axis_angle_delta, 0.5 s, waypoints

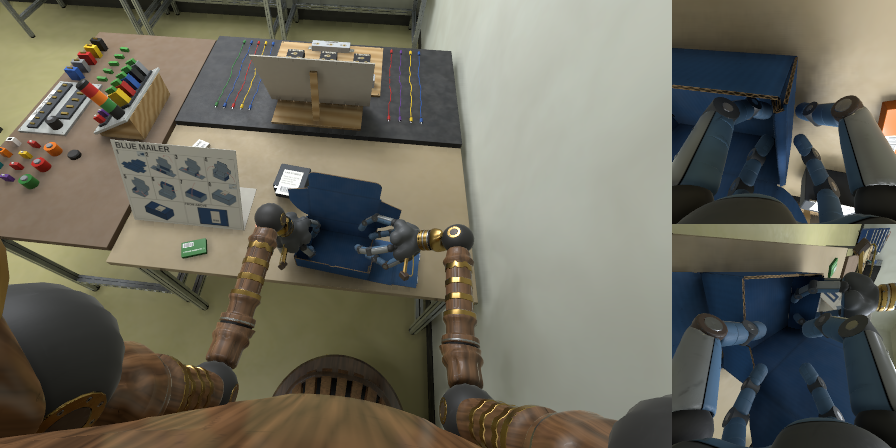R 564 -15 114, 11 84 -54, 66 34 67, 72, tips 0 -45 178, 46 0 178, 0 47 179, -49 0 179. L 575 199 35, 28 -19 -94, -64 70 -33, 50, tips 0 35 179, 34 0 179, 0 -35 179, -34 0 179. Base. Camera 99 11 1020, 49 8 -87, 16 -99 0

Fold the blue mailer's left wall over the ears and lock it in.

right position: -0.6 0.0 -1.0; rotation: 0.97 -0.18 -0.18 0.7; gripper: 9.0; thumb: 0.0 -1.7 0.4; index: 0.0 0.0 0.0; middle: 0.0 0.0 0.0; ring: -0.4 -0.5 0.1
left position: 0.0 0.2 -0.1; gripper: 3.5; thumb: 0.0 -1.0 0.0; index: 0.0 -0.1 0.0; middle: 0.0 1.0 0.0; ring: 1.0 0.0 0.0
base: 0.0 0.0 0.0
